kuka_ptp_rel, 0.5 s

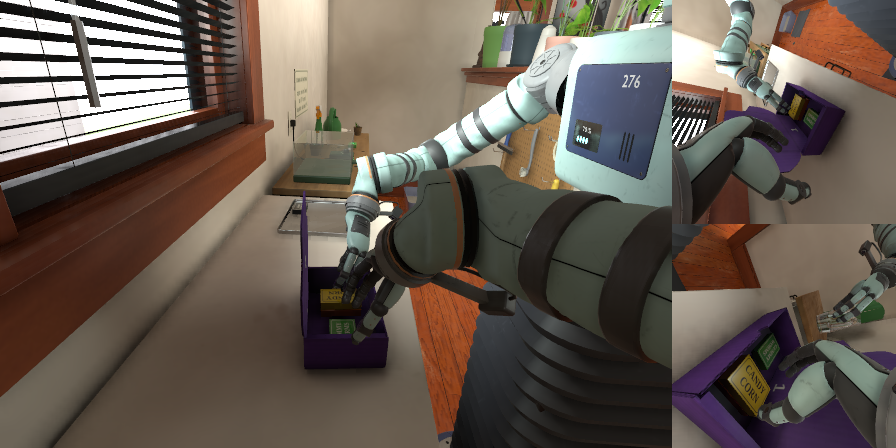R joints 42 37 -50 106 73 -61 -26, 457 -31 76, 40 5 -91, -8 100 2, 50, tips 13 8 105, 18 70 105, 3 71 105. L joints 44 76 -52 128 79 -46 -16, 428 187 156, 42 5 -91, -11 99 1, 54, tips 12 -6 104, 18 -73 105, 3 -72 105. Torso joints 258. Base. Camera 433 537 424, 6 -92 -40, -100 -8 2

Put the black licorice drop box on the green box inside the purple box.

R: PTP_REL {A1 -8.24, A2 7.31, A3 9.37, A4 9.34, A5 -7.75, A6 2.69, A7 16.76}
L: PTP_REL {A1 0.00, A2 -0.01, A3 -0.01, A4 -0.05, A5 0.04, A6 0.02, A7 -0.07}
L: GRIP(54.3)
